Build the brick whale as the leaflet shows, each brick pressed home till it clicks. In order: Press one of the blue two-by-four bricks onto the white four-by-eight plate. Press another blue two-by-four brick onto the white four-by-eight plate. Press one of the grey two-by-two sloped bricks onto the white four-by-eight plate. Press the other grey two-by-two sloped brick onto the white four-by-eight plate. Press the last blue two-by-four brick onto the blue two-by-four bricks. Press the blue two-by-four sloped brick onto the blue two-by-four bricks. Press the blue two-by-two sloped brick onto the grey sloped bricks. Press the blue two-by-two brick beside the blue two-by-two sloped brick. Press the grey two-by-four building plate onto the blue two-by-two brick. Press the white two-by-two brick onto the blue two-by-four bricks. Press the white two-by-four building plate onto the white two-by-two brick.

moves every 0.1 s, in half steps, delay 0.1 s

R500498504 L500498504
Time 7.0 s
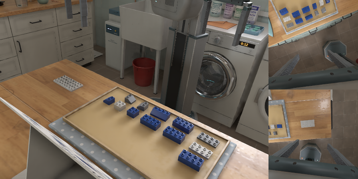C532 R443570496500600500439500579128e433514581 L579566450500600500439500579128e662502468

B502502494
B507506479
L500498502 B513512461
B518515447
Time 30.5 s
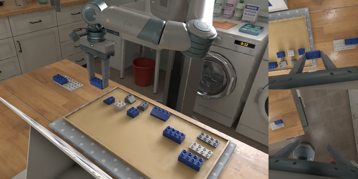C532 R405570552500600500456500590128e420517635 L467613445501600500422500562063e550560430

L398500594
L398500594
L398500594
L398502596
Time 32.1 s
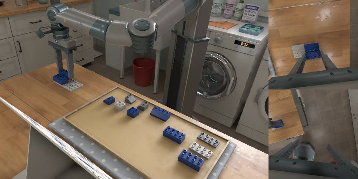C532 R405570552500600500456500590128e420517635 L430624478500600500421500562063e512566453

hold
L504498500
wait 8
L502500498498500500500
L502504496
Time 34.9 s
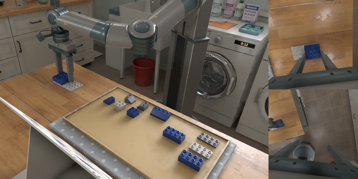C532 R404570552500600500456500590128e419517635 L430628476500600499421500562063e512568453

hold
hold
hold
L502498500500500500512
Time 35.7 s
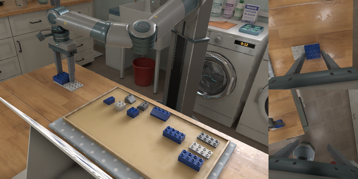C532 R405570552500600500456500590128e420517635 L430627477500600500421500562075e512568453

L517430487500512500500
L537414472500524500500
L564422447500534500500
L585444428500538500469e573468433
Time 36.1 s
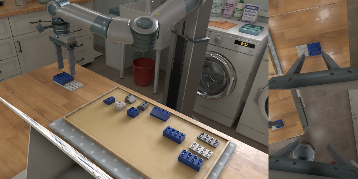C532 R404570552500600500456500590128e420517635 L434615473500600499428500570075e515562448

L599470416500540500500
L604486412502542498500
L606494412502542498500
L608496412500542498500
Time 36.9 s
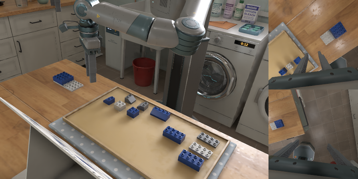C532 R405570552500600500456500590128e420517635 L468611444500600500467500595044e551557429

L606496412500544500500e613470469
L606494412500542500500e611470475
L606494412500542500500e605470482
L606496412500542498500e604474488
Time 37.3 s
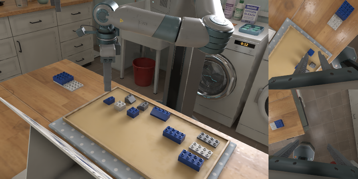C532 R405570552500600500456500590128e419517635 L485611430499600500491500600044e570552424

L606496412500542498500
L606494412500542500500
L606494412500542500500
L606494412500542500500
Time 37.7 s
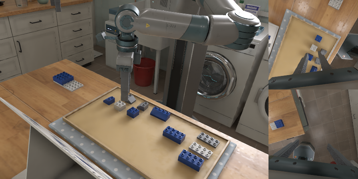C532 R405570552500600500456500590128e419517635 L502611415500600501515499599044e587548424

L606494412498542500500
L604494412498542500500
L606494410498542500500
L604496410500542500500
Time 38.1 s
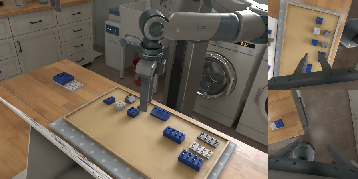C532 R405570552500600500456500590128e419517635 L519610400500600501538500593044e601543425

L605506414500542500500
L599516418498542500500
L576530439498532500500
L546540462498522500500
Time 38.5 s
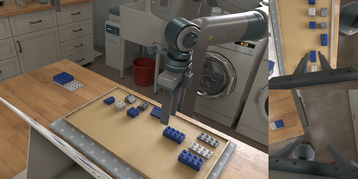C532 R405570552500600500456500590128e419517635 L535612387500600501558499582044e610539427

L521534485
hold
hold
hold
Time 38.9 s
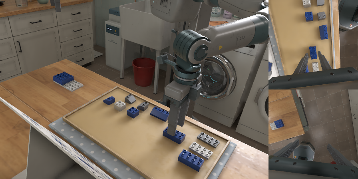C532 R405570552500600500456500590128e419517635 L538617384500600501561500579044e611539427

hold
hold
hold
L498496504
L498496504500502500500
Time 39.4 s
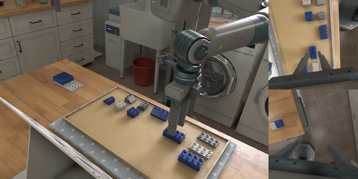C532 R405570552500600500456500590128e419517635 L538617385500600501561500579044e611539428

hold
hold
hold
L500512502
L500526502
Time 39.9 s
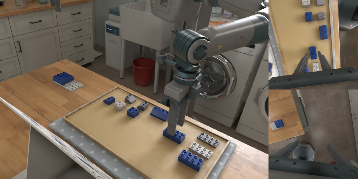C532 R405570552500600500456500590128e419517635 L537617385500600501562500578044e611539427

L502536504
L502534502498500500500
L502524502
hold
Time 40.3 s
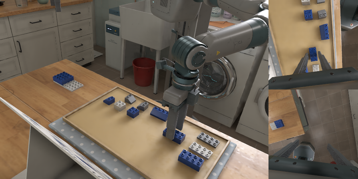C532 R405570552500600500456500590128e419517635 L537623385500600501562500578044e610541427

hold
L502498504500500500474
hold
hold
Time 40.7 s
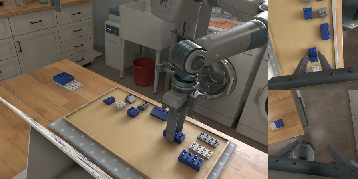C532 R405570552500600500456500590128e419517635 L537624385500600500562500578030e610541427

hold
L500492502
L500474502
L494452506
L473434525
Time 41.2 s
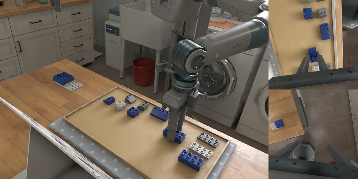C532 R405570552500600500456500590128e419517635 L537622385500600500562500578031e611540427

L446428550
L417446571e453510488
L401468586
L392488592
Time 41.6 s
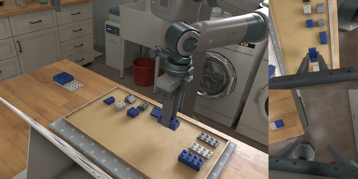C532 R405570552500600500456500590128e419517635 L529612392500600500562500578031e606541426

L390496595
L390500597
L390500595
L390500595
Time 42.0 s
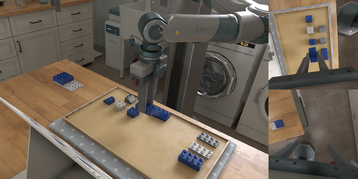C532 R405570552500600500456500590128e419517635 L510612407500600500562500578031e592546424

L390500595
L390500597
L390500597e382530509
L390500597e378522513
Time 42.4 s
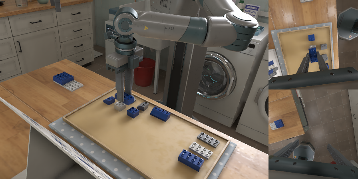C532 R405570552500600500456500590128e420517635 L492612421500600500562500578031e575552424

L390500595e377522519
L390500595
L390500595
L390500595500498502500
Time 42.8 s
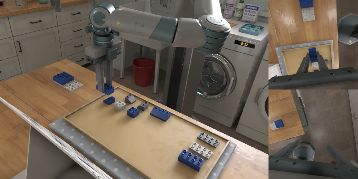C532 R405570552500600500456500590128e419517635 L474613436500600500562500578031e556555427

L390500595
L390500595
L390504593
L396520588
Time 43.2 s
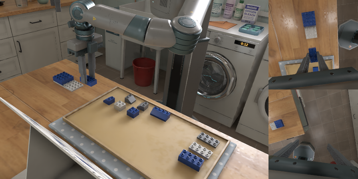C532 R405570552500600500456500590128e420517635 L456613451500600501561499579031e536558434

L407540580
L436556557
L467560531e463524530
L490542512
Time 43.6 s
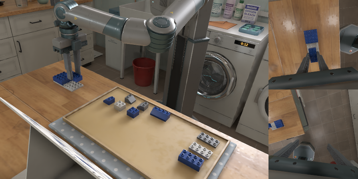C532 R404570552500600500456500590128e419517635 L441620463501600500561499579031e524562442

L500522504
hold
hold
hold
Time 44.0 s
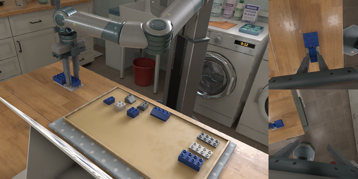C532 R405570552500600500456500590128e420517635 L441624463500600500561500579031e524563443

hold
hold
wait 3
L500500502498500498500
L500504504
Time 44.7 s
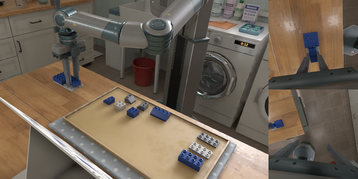C532 R405570552500600500456500590128e420517635 L441624463500600500561500579031e524563443

L498504504
L500504502
L502504500
L502508500
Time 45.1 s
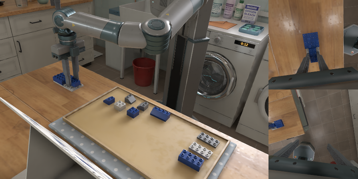C532 R405570552500600500456500590128e419517635 L440625464501600500561500579031e523563443

L502516500
L502524502
L502530502
L502534502
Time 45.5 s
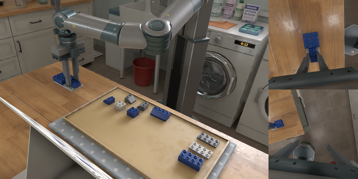C532 R405570552500600500456500590128e419517635 L440626464500600500561500579031e523564443

hold
hold
L504508502
L504496502
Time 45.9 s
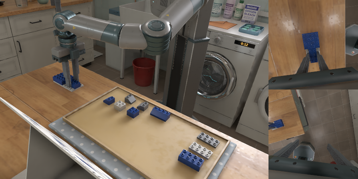C532 R405570552500600500456500590128e419517635 L440628464500600499561500579031e523565444

L504494502
hold
hold
hold
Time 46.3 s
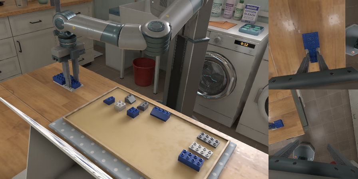C532 R404570552500600500456500590128e419517635 L440628464501600500561500579031e523565444

hold
hold
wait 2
L502498500
hold
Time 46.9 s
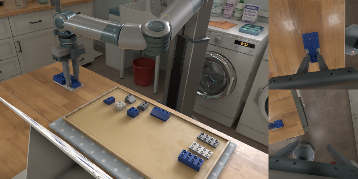C532 R405570552500600500456500590128e420517635 L440627464501600499561500579031e523564444

hold
L502498500500500500512
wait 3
L502486502
L502466502
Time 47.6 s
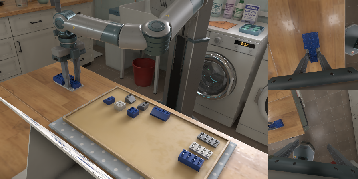C532 R405570552500600500456500590128e420517635 L440627463501600500561500579043e523564443

L514440495
L531418485
L561416470
L588434456
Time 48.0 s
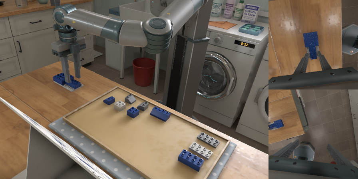C532 R404570552500600500456500590128e420517635 L443618462500600499561500579043e526560440

L610460445
L620478439
L624490439
L624492439e622484455
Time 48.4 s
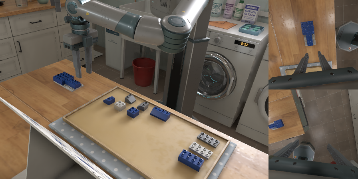C532 R405570552500600500456500590128e420517635 L460611453500600499561501579043e544557431

L624494439
L624494437
L626494437
L624492437
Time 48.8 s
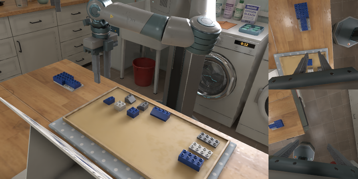C532 R405570552500600500456500590128e419517635 L480611443500600499561501579043e565554425

L622498439
L620510441
L600524452502498500500
L567538469
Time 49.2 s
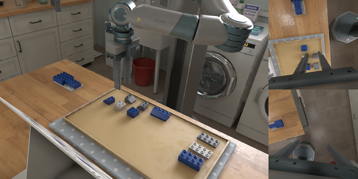C532 R405570552500600500456500590128e419517635 L499611433500600499561500579043e586550424

L533536485
L512526496
hold
hold
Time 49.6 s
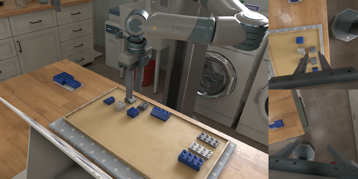C532 R405570552500600500456500590128e419517635 L505617430500600501561500580043e591550424

hold
hold
hold
hold
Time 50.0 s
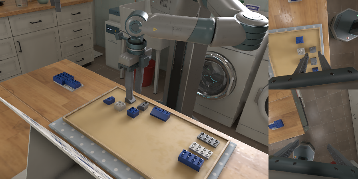C532 R405570552500600500456500590128e419517635 L505617430500600500561500580043e591550424

L500498504
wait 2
L500506506
L500516506
L500528504
L500536502498500500500
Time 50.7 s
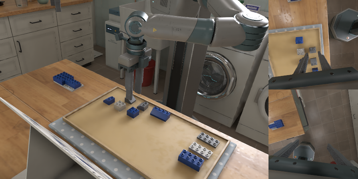C532 R405570552500600500456500590128e419517635 L505619430500600500561500580043e591550424

L500534502
L502528502
L502516502
hold
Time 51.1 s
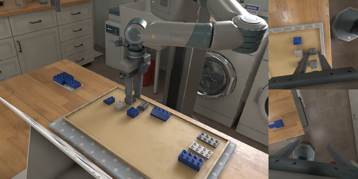C532 R405570552500600500456500590128e419517635 L505624430500600500561500579043e590552425

hold
L500498502500500500475
hold
hold
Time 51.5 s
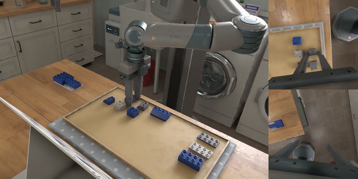C532 R405570552500600500456500590128e419517635 L505625430500600500561500579031e590552425

hold
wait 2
L500476504
L496454506500498500500
L475432523500480500500
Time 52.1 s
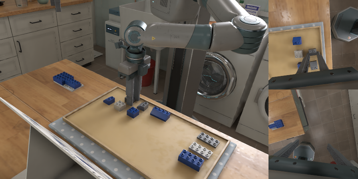C532 R405570552500600500456500590128e419517635 L505624430500600500561500580031e590552425

L450428544500458500500e432500497
L421446567500436500500e398516500
L401468580500424500500e380526505
L391490586500418500500e366536513
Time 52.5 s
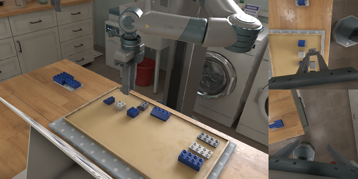C532 R405570552500600500456500590128e419517635 L497614437500600500540500591031e578553424

L390498589500418500500
L390502589500416500500
L392502588498416502500
L390502589498416502500
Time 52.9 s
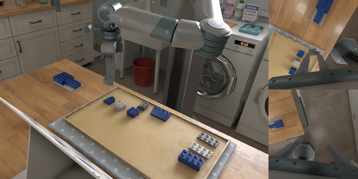C532 R405570552500600500456500590128e419517635 L478614450501600500495500600031e557559428

L390502591498416502500e368526549
L390504591500416502500e368504551
L392508588500416502500e376500555
L397524582500422502500e388510559
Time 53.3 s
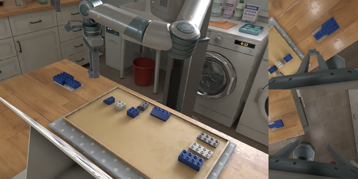C532 R405570552500600500456500590128e420517635 L460615464501600499450501587031e536561435

L409542572500430502500
L438556551500452502500
L467558529
L490542510
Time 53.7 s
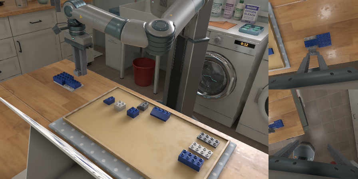C532 R404570552500600500456500590128e420517635 L446621475501600500422501563031e524566444

hold
hold
hold
L502498502500498500500
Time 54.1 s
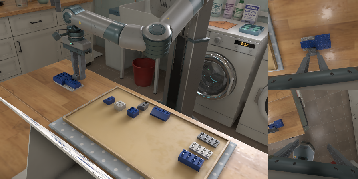C532 R405570552500600500456500590128e420517635 L445626476500600500421500562031e524567444

hold
hold
hold
hold
hold
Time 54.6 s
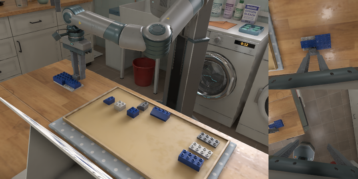C532 R405570552500600500456500590128e420517635 L445626476500600500421500561031e524567444

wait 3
L496502498
L492506496500502500500
hold
hold
L500500500
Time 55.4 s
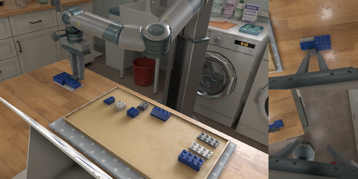C532 R405570552500600500456500590128e420517635 L444627475500600500421500562031e523567444

L500502502
L502504502
L502506502
L502510502
L502512500
